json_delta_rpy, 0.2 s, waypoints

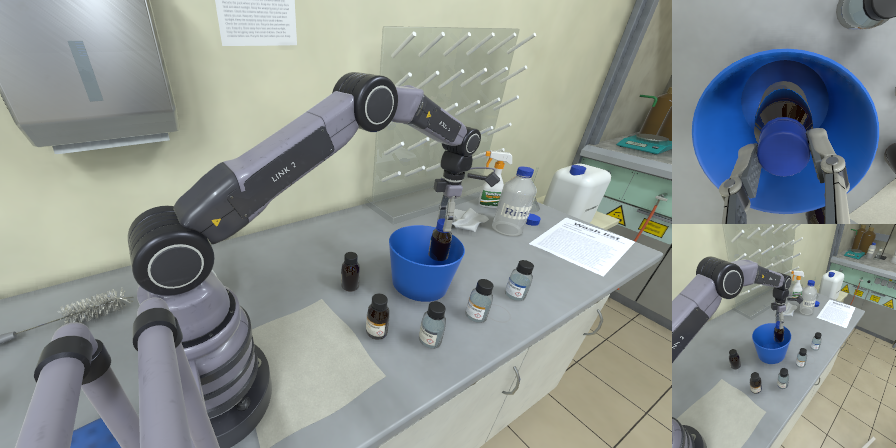R 585 40 203, 0 0 -100, -47 -89 0, 33. Camera 24 -421 591, 42 75 -51, 87 -49 0

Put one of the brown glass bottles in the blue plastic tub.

{"arm": {"position": {"x": 0.3, "y": 0.1, "z": -41.2}, "grip": 0.00}}
